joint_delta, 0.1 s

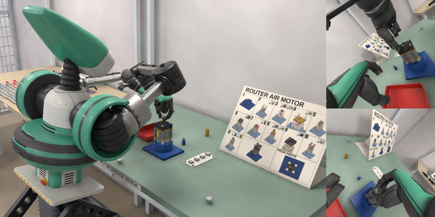R joints 119 -3 -106 75 92 -110 141, 497 30 152, 0 -1 -100, 34 -94 1, 14, tips 15 33 124, 24 61 125, 6 62 125, -10 43 56, -22 42 51. L joints 76 57 -66 93 116 -50 -47, 568 144 121, 15 -31 -94, -37 86 -34, 68, tips 15 -5 125, 24 -88 125, 6 -88 125, -10 -40 66, -22 -39 60. Torso joints 230. Base. Camera -512 -1039 722, 64 68 -34, 73 -68 1

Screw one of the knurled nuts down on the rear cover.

R497502513499492488499501t500499500i500501500m500501500r501500500l501500500 L503502501503500498503501t500501500i500500500m500500500r500500500l500500500 T498 B500500500
